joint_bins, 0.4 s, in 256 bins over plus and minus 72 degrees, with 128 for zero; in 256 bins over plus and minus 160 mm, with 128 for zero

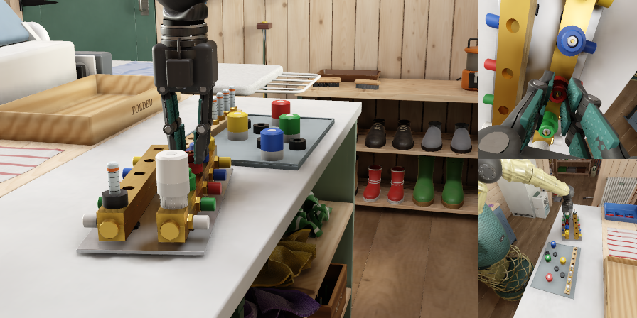R joints 141 -14 38 87 -16 -56 137, 689 231 92, -1 1 -100, -100 -2 1, 20. Torso joints 503. Camera 472 1144 350, 15 -95 -28, -99 -15 -2

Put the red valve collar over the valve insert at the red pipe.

128 128 128 128 128 129 128 81 128
